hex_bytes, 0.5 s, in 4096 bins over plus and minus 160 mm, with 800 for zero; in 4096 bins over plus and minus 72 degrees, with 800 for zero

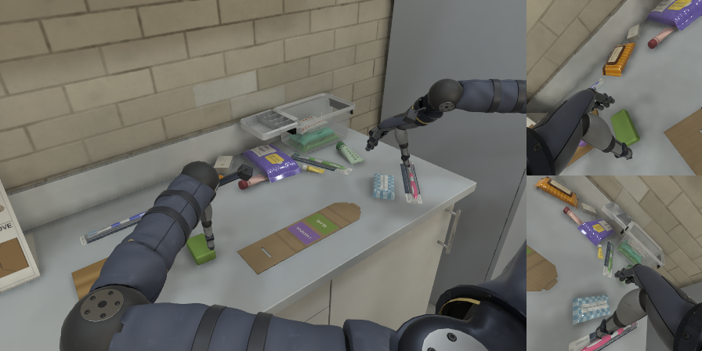R 309 486 870, -3 100 4, -63 -6 78, 96, tips 15 -12 123, 21 106 124, 4 106 125, -13 107 122, -28 104 102. L -175 534 645, 0 100 0, 50 0 -87, 94, tips 15 7 124, 21 -102 126, 4 -101 125, -13 -101 122, -28 -101 104. Base. Camera 600, -3 52 85, 100 6 0

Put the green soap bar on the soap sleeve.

8008008008008008000008008008008008008008008008008008008008008008007CE7F38E37FE801805063800800800800800800800800800800800800800800800800800800
